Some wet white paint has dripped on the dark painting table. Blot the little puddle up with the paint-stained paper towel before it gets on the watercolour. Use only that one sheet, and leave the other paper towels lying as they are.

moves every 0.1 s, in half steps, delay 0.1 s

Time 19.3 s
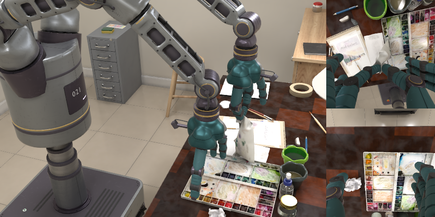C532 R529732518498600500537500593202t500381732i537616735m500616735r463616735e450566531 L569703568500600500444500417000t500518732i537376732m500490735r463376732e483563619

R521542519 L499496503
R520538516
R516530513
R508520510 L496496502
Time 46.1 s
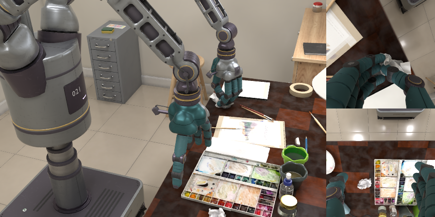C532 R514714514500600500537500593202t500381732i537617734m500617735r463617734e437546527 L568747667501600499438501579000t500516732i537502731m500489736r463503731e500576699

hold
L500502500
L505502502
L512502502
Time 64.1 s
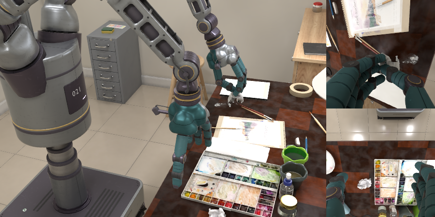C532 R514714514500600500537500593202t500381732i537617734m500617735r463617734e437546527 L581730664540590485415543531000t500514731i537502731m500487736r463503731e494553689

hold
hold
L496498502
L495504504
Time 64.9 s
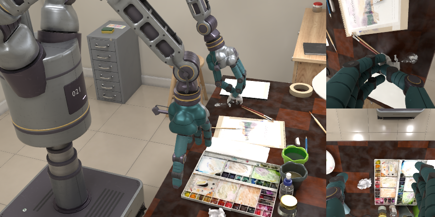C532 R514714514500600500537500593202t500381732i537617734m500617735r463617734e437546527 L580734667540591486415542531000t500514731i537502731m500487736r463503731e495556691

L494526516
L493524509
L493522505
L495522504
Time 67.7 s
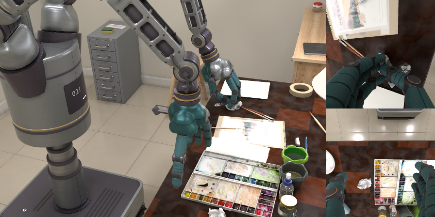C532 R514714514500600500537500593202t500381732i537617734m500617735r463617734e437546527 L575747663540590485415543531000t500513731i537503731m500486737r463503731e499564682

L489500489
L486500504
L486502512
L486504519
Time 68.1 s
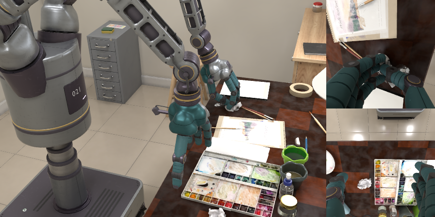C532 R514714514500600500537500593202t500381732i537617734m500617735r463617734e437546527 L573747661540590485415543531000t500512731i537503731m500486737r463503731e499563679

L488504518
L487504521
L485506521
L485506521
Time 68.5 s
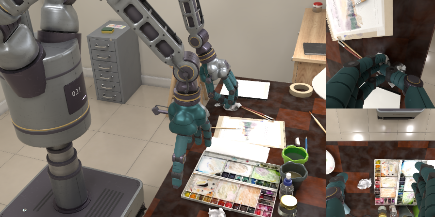C532 R514714514500600500537500593202t500381732i537617734m500617735r463617734e437546527 L571747664541590485415543531000t500511730i537503731m500485737r463503731e499563682

L482506518
L480508515
L476508510
L475508508
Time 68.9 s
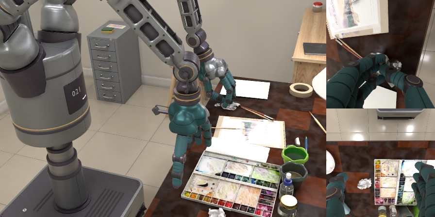C532 R514714514500600500537500593202t500381732i537617734m500617735r463617734e437546527 L568747667541590485415544531000t500510730i537503731m500484738r463503731e499562683

L474508506
L474510504
L472510501
L472510496
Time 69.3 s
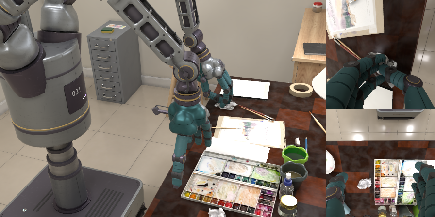C532 R514714514500600500537500593202t500381732i537617734m500617735r463617734e437546527 L565748667541590485415544530000t500509730i537503731m500483738r463503731e498562681

L475510491502500504500
L475510487
L476510484
L479510485
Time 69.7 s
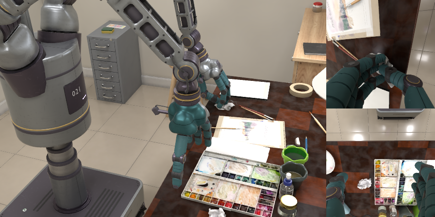C532 R514714514500600500537500593202t500381732i537617734m500617735r463617734e437546527 L562748666541590485415543531000t500509729i537503731m500483738r463503731e498561679

L485508489
L492508497
L496506502
L496504502
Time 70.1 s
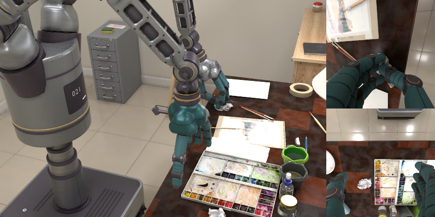C532 R514714514500600500537500593202t500381732i537617734m500617735r463617734e437546527 L561748665540590486415543531000t500509729i537503731m500483738r463503731e498561677

hold
hold
L494502500
hold
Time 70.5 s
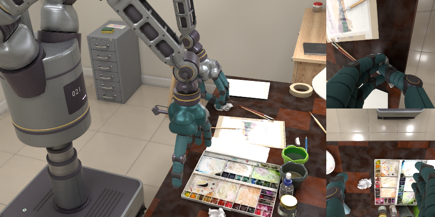C532 R514714514500600500537500593202t500381732i537617734m500617735r463617734e437546527 L561748665540590486415543531000t500509729i537503731m500483738r463503731e498560677

hold
hold
hold
hold
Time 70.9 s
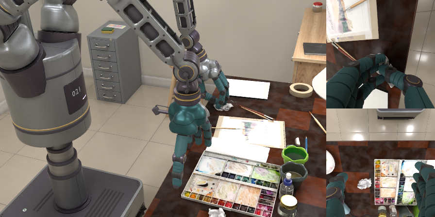C532 R514714514500600500537500593202t500381732i537617734m500617735r463617734e437546527 L561748665540590486415543531000t500509729i537503731m500483738r463503731e498560677

hold
hold
hold
hold
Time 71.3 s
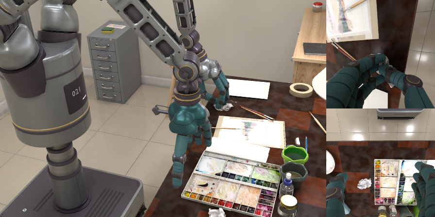C532 R514714514500600500537500593202t500381732i537617734m500617735r463617734e437546527 L561748665540590486415543531000t500509729i537503731m500483738r463503731e498560677

hold
hold
hold
hold
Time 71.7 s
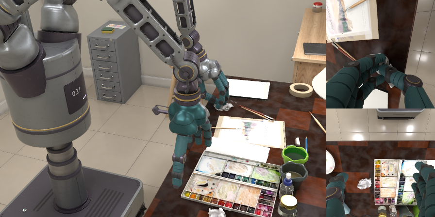C532 R514714514500600500537500593202t500381732i537617734m500617735r463617734e437546527 L561748665540590486415543531000t500509729i537503731m500483738r463503731e498560677

hold
hold
L496498502
L496492502
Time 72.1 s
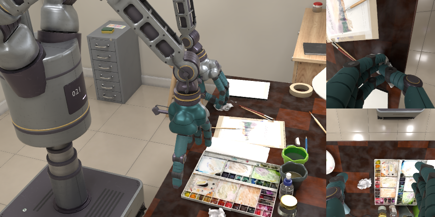C532 R514714514500600500537500593202t500381732i537617734m500617735r463617734e437546527 L561748665540590486415543531000t500509729i537503731m500483738r463503731e498560677

L496482502
L500474500
L503468501
L504470500
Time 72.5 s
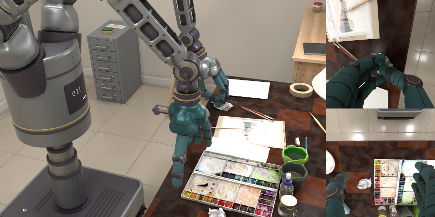C532 R514714514500600500537500593202t500381732i537617734m500617735r463617734e437546527 L560745665540591486415542531000t500509730i537503731m500484738r463503731e497558678

L505470502
L508472503
L513466505
L520464507
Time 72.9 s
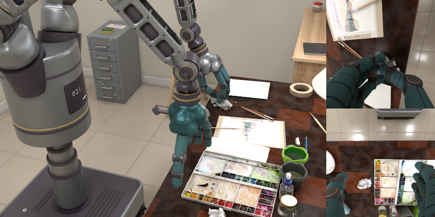C532 R514714514500600500537500593202t500381732i537617734m500617735r463617734e437546527 L563739666540591486415542531000t500509730i537503731m500484738r463503731e494553681

L525460509
L531458511
L530458514
L529458512
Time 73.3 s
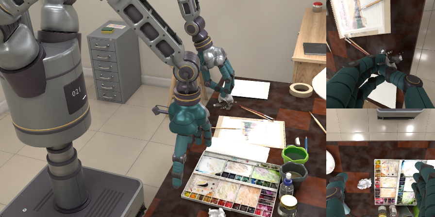C532 R514714514500600500537500593202t500381732i537617734m500617735r463617734e437546527 L568731668540591486415542531000t500509730i537503731m500484738r463503731e492548687

L524464510
L518470508
L512478504
L508484503
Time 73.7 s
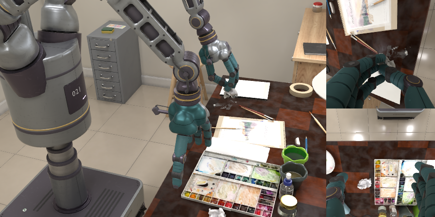C532 R514714514500600500537500593202t500381732i537617734m500617735r463617734e437546527 L572726670539591486414542531000t500509730i537503731m500484738r463503731e490546692

L504490500
hold
hold
L496496500
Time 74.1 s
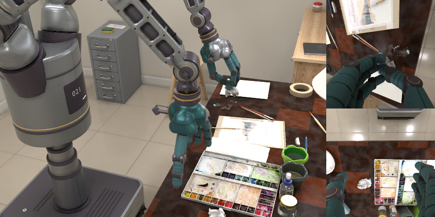C532 R514714514500600500537500593202t500381732i537617734m500617735r463617734e437546527 L574725670540591486415542531000t500509730i537503731m500484738r463503731e489546694

hold
hold
hold
hold
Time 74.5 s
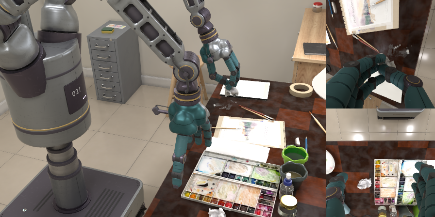C532 R514714514500600500537500593202t500381732i537617734m500617735r463617734e437546527 L573725670540591486415542531000t500509730i537503731m500484738r463503731e489546694

hold
hold
hold
L494498496502500506500
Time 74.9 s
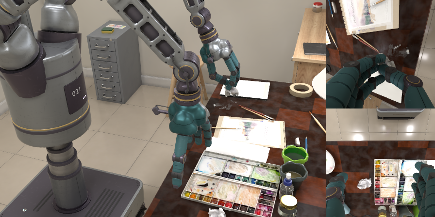C532 R514714514500600500537500593202t500381732i537617734m500617735r463617734e437546527 L573725670540591486415542531000t500509730i537503731m500484738r463503731e489546694

L491502495505502511500
L484506492507502517500
L476510488507502517500
L465516484507500517500
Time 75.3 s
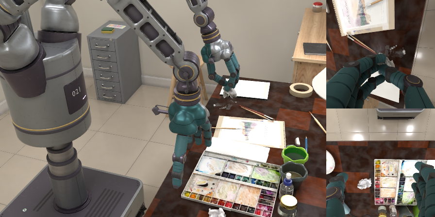C532 R514714514500600500537500593202t500381732i537617734m500617735r463617734e437546527 L571727669530595489411532533000t500510730i537503731m500484738r463503731e490547694

L459522485506500515500
L458526483506502515500
L459526485507502517500
L466524486507502517500
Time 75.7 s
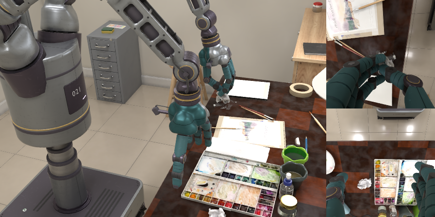C532 R514714514500600500537500593202t500381732i537617734m500617735r463617734e437546527 L562733666520598493409521535000t500510730i537503731m500484738r463503731e492550691

L474524489507502517500
L482526492507502517500
L489526494505500517500m500520492
L492530497504500516500
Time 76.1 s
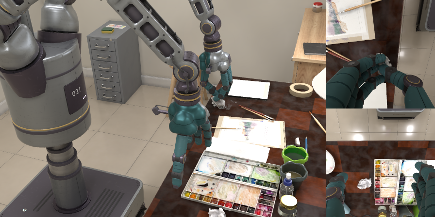C532 R514714514500600500537500593202t500381732i537617734m500617735r463617734e437546527 L558739664508600497407508536000t500510730i537503731m500484738r463503731e496557689

L495528498505502513500
L493528499504502509500
L495526498502500506500
L496520500
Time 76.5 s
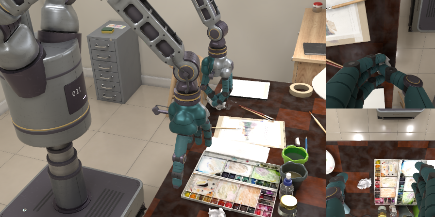C532 R514714514500600500537500593202t500381732i537617734m500617735r463617734e437546527 L557744664500600500407500537000t500510730i537503731m500484738r463503731e498563688

L493512499
L496502502
L496500502
hold
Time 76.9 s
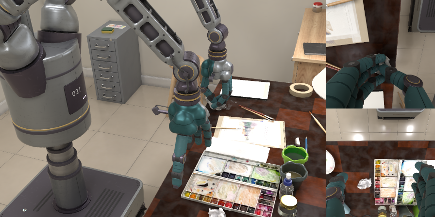C532 R514714514500600500537500593202t500381732i537617734m500617735r463617734e437546527 L557747664500600500407500537000t500510730i537503731m500484738r463503731e499566687

hold
hold
hold
hold
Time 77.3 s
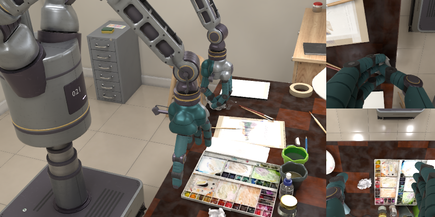C532 R514714514500600500537500593202t500381732i537617734m500617735r463617734e437546527 L557747664500600500407500537000t500510730i537503731m500484738r463503731e499566687

hold
hold
hold
hold
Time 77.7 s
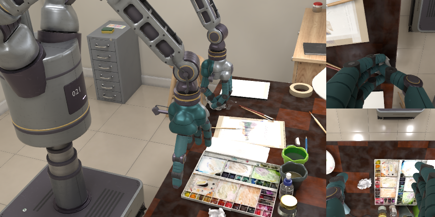C532 R514714514500600500537500593202t500381732i537617734m500617735r463617734e437546527 L557747664500600500407500537000t500510730i537503731m500484738r463503731e499566688

hold
hold
hold
hold
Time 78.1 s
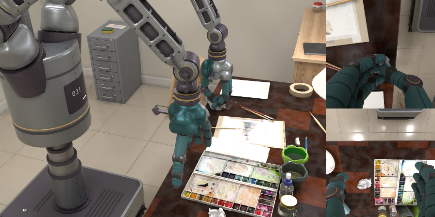C532 R514714514500600500537500593202t500381732i537617734m500617735r463617734e437546527 L557747664500600500407500537000t500510730i537503731m500484738r463503731e499566688

hold
hold
hold
hold
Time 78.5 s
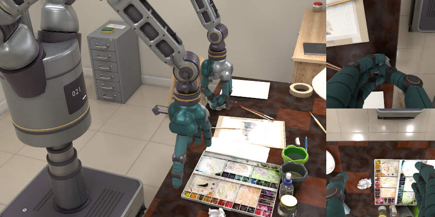C532 R514714514500600500537500593202t500381732i537617734m500617735r463617734e437546527 L557747664500600500407500537000t500510730i537503731m500484738r463503731e499566688

hold
hold
L498496501t500489495m500519493
L498492501t500506500i500483505m500503497r500483504e502508506
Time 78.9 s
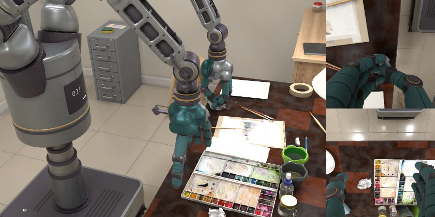C532 R514714514500600500537500593202t500381732i537617734m500617735r463617734e437546527 L557747664500600500407500537000t500510730i537503731m500484738r463503731e499566688

L498486501t500529503i500462506m500477499r500462505
L497482499t500550503i500442504m500454497r500441504
L497480499t500555502m500458499r500454501
L497480499
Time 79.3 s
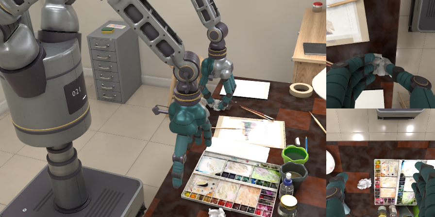C532 R514714514500600500537500593202t500381732i537617734m500617735r463617734e437546527 L557744664500600500407500537073t500550733i537453736m500448736r463452736e499564689

L498482501t500522498i500477498m500484498r500480498
L497482499t500509499i500486499m500490499
L497480499
L497476499t500501500m500497500
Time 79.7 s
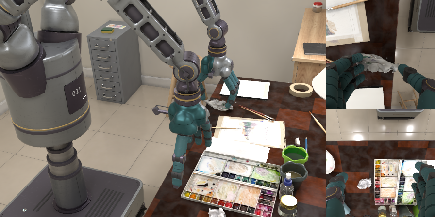C532 R514714514500600500537500593202t500381732i537617734m500617735r463617734e437546527 L557742664500600500407500537108t500570732i537433735m500434735r463434735e498562689

L498470501
L496464502
L494448502
L491432504
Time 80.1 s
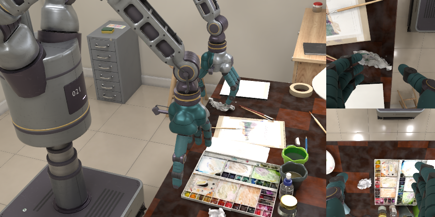C532 R514714514500600500537500593202t500381732i537617734m500617735r463617734e437546527 L557736664500600500407500537110t500571732i537432735m500433735r463432734e496558689

L482420510
L471416519
L460420529
L453426539
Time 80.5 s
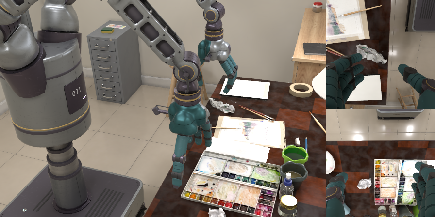C532 R514714514500600500537500593202t500381732i537617734m500617735r463617734e437546527 L552719668502600500407502537110t500571732i537432735m500433735r463432734e487542694

L449434543
L449440545
L455448538
L461458531
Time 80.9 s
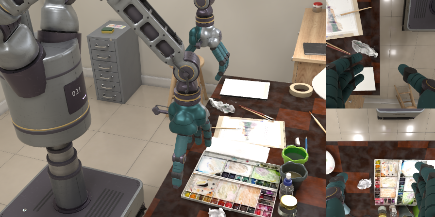C532 R514714514500600500537500593202t500381732i537617734m500617735r463617734e437546527 L543708675502600500407502537110t500571732i537432735m500433735r463432734e480533699

L472470522
L482482514
L492490506
L496494502
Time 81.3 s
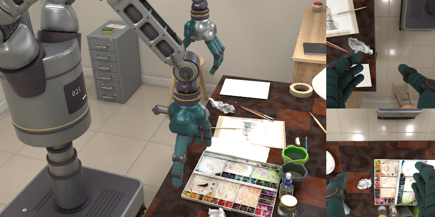C532 R514714514500600500537500593202t500381732i537617734m500617735r463617734e437546527 L539704679501600499407501537110t500571732i537432735m500433735r463432734e474527703

hold
hold
hold
hold
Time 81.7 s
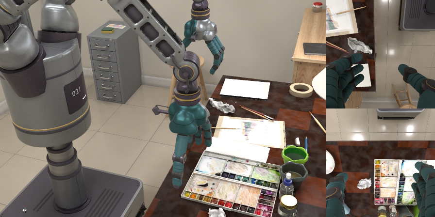C532 R514714514500600500537500593202t500381732i537617734m500617735r463617734e437546527 L539703680500600500407500537110t500571732i537432735m500433735r463432734e474527703

hold
hold
hold
hold
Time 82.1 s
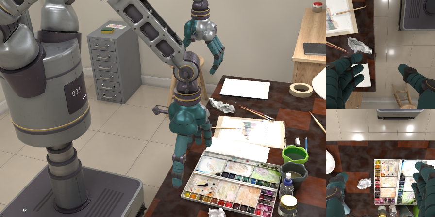C532 R514714514500600500537500593202t500381732i537617734m500617735r463617734e437546527 L539703680500600500407500537110t500571732i537432735m500433735r463432734e474527703

hold
hold
hold
hold
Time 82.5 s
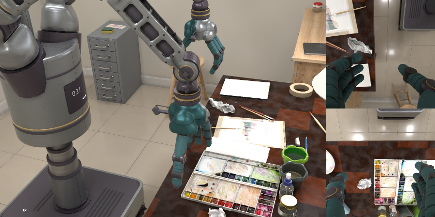C532 R514714514500600500537500593202t500381732i537617734m500617735r463617734e437546527 L539703680500600500407500537110t500571732i537432735m500433735r463432734e474527703

hold
hold
hold
hold
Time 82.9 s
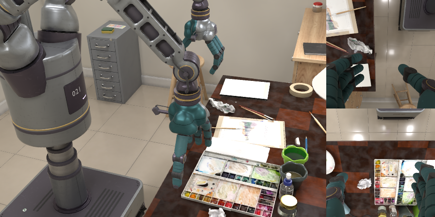C532 R514714514500600500537500593202t500381732i537617734m500617735r463617734e437546527 L539703680500600500407500537110t500571732i537432735m500433735r463432734e474527703

done
